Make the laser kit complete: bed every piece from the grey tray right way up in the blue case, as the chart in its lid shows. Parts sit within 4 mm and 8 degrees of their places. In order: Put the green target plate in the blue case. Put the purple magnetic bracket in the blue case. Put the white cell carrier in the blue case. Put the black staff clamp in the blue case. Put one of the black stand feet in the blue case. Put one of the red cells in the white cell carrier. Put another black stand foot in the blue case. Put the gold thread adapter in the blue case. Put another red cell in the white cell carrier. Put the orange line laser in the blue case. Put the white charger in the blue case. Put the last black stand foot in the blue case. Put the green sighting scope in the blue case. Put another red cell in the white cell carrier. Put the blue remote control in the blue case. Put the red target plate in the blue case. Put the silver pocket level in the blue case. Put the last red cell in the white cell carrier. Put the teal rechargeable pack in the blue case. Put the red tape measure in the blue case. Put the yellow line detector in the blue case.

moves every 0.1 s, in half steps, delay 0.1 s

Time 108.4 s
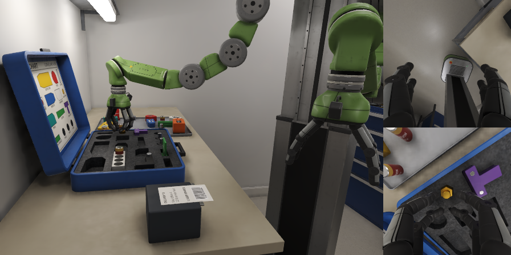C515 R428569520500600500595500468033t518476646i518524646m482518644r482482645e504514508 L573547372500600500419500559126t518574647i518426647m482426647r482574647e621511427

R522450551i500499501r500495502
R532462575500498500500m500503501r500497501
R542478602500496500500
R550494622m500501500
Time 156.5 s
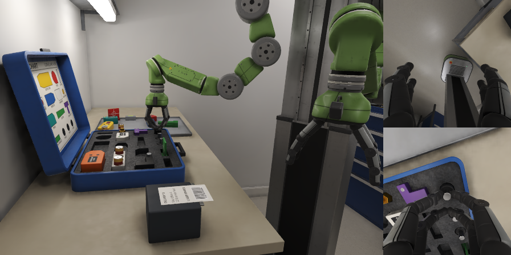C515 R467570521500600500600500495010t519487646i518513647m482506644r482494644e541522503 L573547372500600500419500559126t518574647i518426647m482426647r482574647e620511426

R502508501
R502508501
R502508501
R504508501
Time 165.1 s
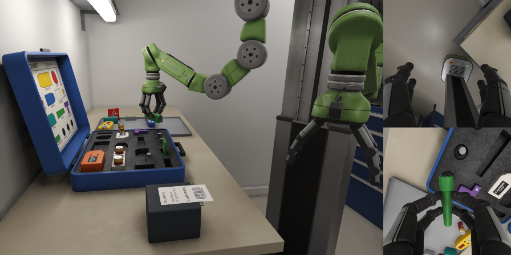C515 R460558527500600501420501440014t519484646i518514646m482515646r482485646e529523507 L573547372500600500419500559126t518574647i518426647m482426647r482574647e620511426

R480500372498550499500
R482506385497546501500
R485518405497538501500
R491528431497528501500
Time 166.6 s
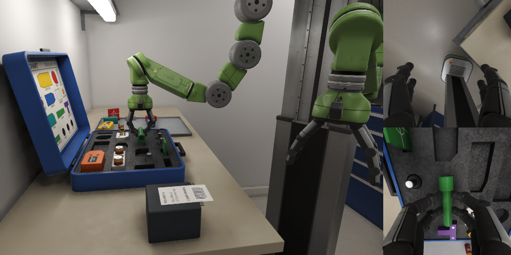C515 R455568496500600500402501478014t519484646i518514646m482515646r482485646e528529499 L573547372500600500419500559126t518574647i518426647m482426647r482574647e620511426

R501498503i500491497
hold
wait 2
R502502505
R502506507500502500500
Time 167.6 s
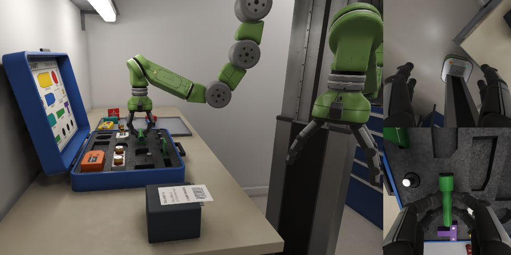C515 R454571497501600500402501479014t519484646i518514646m482515646r482485646e528530499 L573547372500600500419500559126t518574647i518426647m482426647r482574647e620511427

hold
hold
R503498499
hold
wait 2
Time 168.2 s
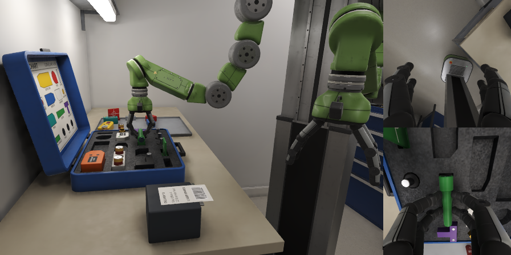C515 R454571497501600500402501479014t519484646i518514646m482515646r482485646e528530499 L573547372500600500419500559126t518574647i518426647m482426647r482574647e620511427

hold
R504500499
R505504498
R503506499
R502506501
R502506501
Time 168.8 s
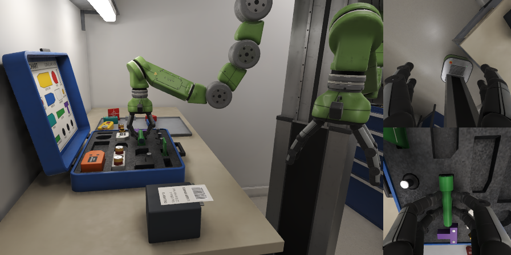C515 R454572497501600500402501479014t519484646i518514646m482515646r482485646e528530499 L573547372500600500419500559126t518574647i518426647m482426647r482574647e620511427

R502506501
R502506501
R502506501
R502506501
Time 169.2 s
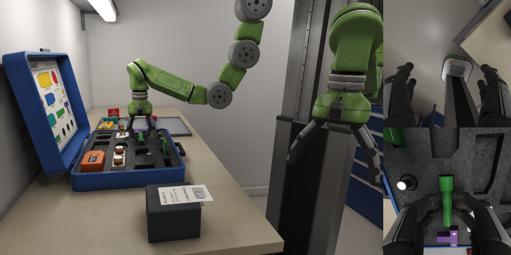C515 R454574497501600500402501479014t519484646i518514646m482515646r482485646e529531499 L573547372500600500419500559126t518574647i518426647m482426647r482574647e620511427

R504504501m500487494r500512495
hold
hold
hold
R503502499t500504499i500496499m500493498r500506498
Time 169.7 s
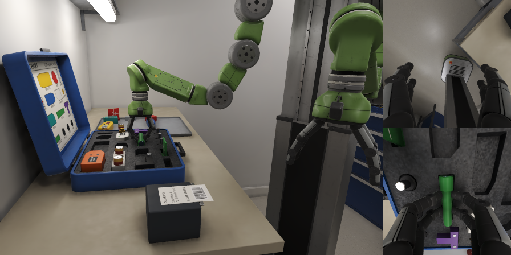C515 R454575497500600500402500479014t519485646i518514646m482515646r482485646e529531499 L573547372500600500419500559126t518574647i518426647m482426647r482574647e620511426

R503504499t500501500i500500501m500500501r500501500
R502502501t500499500i500501500m500501500r500499500
R502500501t500498500i500502500m500502500r500498500
R502500501t500498500i500503500m500503500r500498500
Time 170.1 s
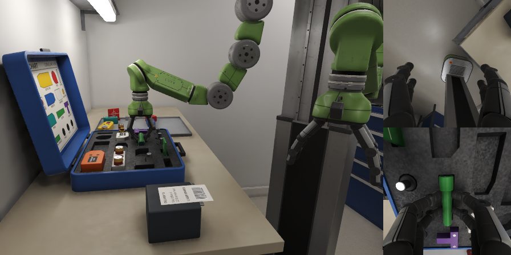C515 R454575497500600500402500479017t519483646i518516646m482516646r482483646e529531499 L573547372500600500419500559126t518574647i518426647m482426647r482574647e620511426

R502496501t500497500i500503500m500503500r500497500
R502486501t500496500i500505500m500505500r500496500
R502474501i500505500r500497500
R502462501m500503500
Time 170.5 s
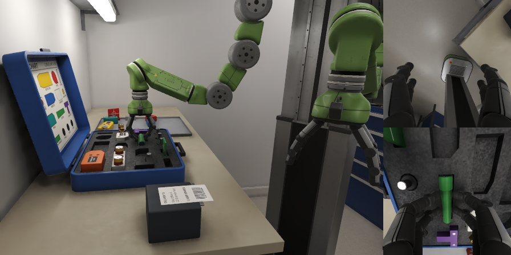C515 R454572497501600500402501479024t519479646i518520646m482520646r482480646e528530499 L573547372500600500419500559126t518574647i518426647m482426647r482574647e620511426

R502454501r500499500
R503460499
R503470499
R502484501
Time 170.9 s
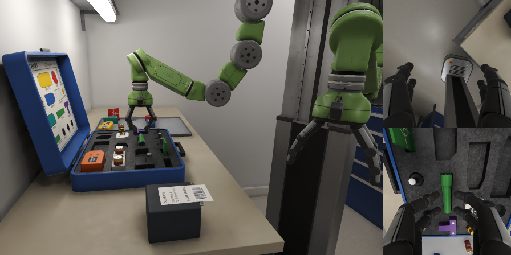C515 R454564497500600500402500479027t519479646i518521646m482521646r482479646e527528499 L573547372500600500419500559126t518574647i518426647m482426647r482574647e620511426

hold
Ri500501501
R502498501
hold
B496495503
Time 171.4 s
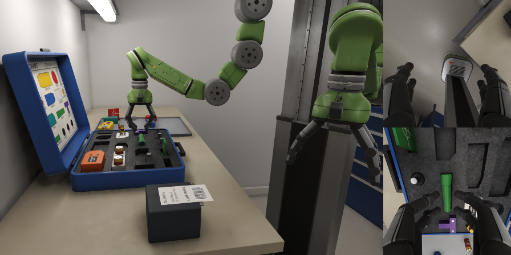C515 R454563497501600500402501479028t519479646i518523647m482521646r482479646e526528499 L573547372500600500419500559126t518574647i518426647m482426647r482574647e620511426

R502498501 B490487508
B483478513
B476470518
B470463523
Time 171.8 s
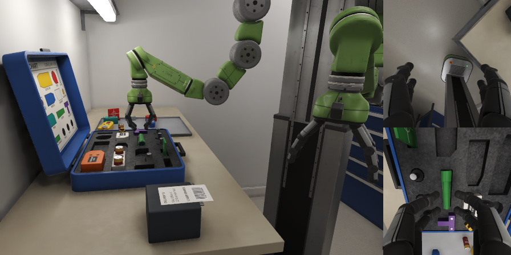C515 R453563501500600501403501475028t519479646i518523647m482521646r482479646e525528507 L576547381500600500417500556126t518574647i518426647m482426647r482574647e622511439

B466457526
B463452528
B461450530
B461449531
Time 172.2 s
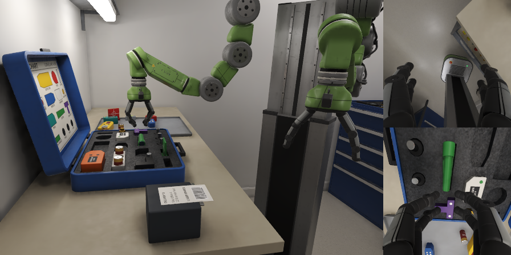C515 R449563516500600500406501467028t519479646i518523647m482521646r482479646e520528526 L582547406500600500413500549126t518574647i518426647m482426647r482574647e622511466

B462450530
B464453529
B467457526
B471463522
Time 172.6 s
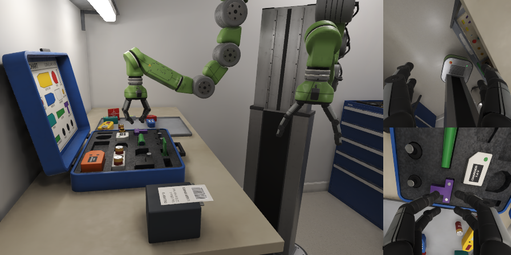C515 R443563528501600500409501459028t519479646i518523647m482521646r482479646e513528545 L585547431500600500409500541126t518574647i518426647m482426647r482574647e620511494

B476470518
B482478514
B490487508
hold
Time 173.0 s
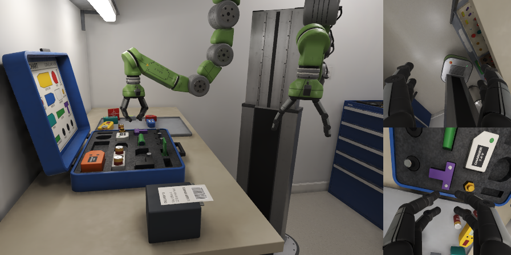C515 R440563535500600500411500455028t519479646i518523647m482521646r482479646e509528554 L586546444500600499407500537126t518574647i518426647m482426647r482574647e618511508

hold
hold
hold
hold
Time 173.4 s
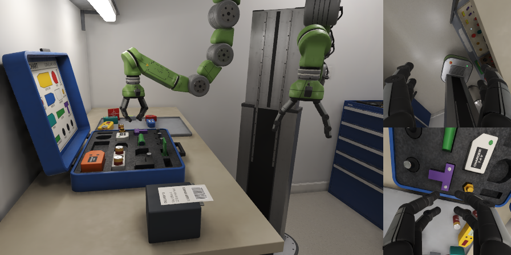C515 R440563533500600501411501455028t519479646i518523647m482521646r482479646e509528554 L586547442500600500407500537126t518574647i518426647m482426647r482574647e618511508

hold
hold
hold
hold
